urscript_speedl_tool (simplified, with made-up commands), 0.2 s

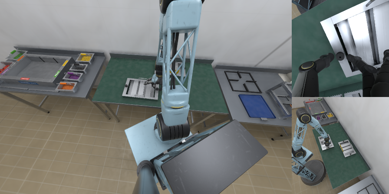R 111 770 562, 0 100 0, -85 0 52, 37, tips 0 -31 176, 30 124 157, 0 29 178, -30 125 157. Base. Camera 837, 0 86 51, 100 0 0

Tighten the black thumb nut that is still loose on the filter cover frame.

speedl(in_tool([0.002, -0.005, 0.001, 0.00, 0.00, 0.00]), a=5)
rq_move(192)
set_thumb([0.000, 0.000, 0.000])
set_index([0.000, 0.000, 0.000])
set_middle([0.000, 0.000, 0.000])
set_ring([0.000, 0.000, 0.000])
set_base([0.000, 0.000, 0.00])
